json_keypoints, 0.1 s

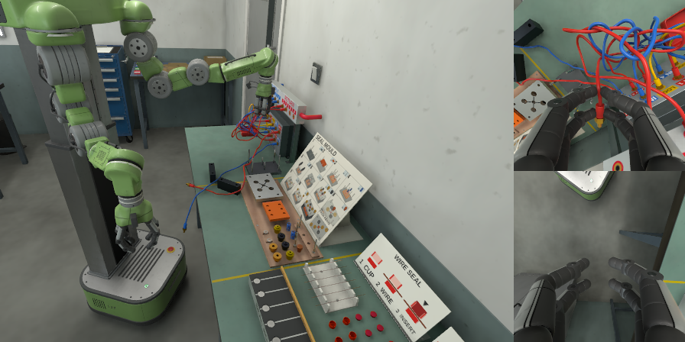R 406 -421 123, 0 0 -100, 82 57 0, 27, tips 18 -21 147, 18 21 146, -18 22 146, -18 -21 146. L 568 386 252, -2 0 -100, 12 99 0, 2, tips 18 7 147, 18 -10 148, -18 -10 146, -18 13 146. Base. Camera 837 -938 756, -17 83 -52, 97 24 6
{"right": {"points": [405.6, -421.1, 242.7, 386.4, -434.1, 122.7, 424.7, -407.6, 122.8], "thumb": [18.2, -21.5, 146.6], "index": [18.4, 21.2, 146.4], "middle": [-18.4, 21.6, 146.4], "ring": [-18.4, -21.4, 146.5]}, "left": {"points": [570.3, 385.6, 372.4, 569.2, 396.3, 252.4, 566.7, 374.9, 252.4], "thumb": [18.2, 7.4, 147.5], "index": [18.4, -10.2, 147.6], "middle": [-18.4, -10.1, 145.7], "ring": [-18.4, 12.5, 145.9]}, "base": [0.0, 0.0, 0.000]}

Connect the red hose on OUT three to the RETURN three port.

{"right": {"points": [405.8, -421.2, 242.6, 386.4, -434.1, 122.6, 424.6, -407.7, 122.6], "thumb": [18.2, -22.0, 147.0], "index": [18.4, 21.5, 146.4], "middle": [-18.4, 21.7, 146.6], "ring": [-18.4, -21.7, 146.5]}, "left": {"points": [586.5, 396.1, 380.9, 584.2, 406.1, 261.0, 585.9, 386.2, 260.9], "thumb": [18.4, -22.2, 128.9], "index": [18.4, 31.4, 119.0], "middle": [-18.4, 26.5, 122.2], "ring": [-18.4, -24.8, 122.2]}}
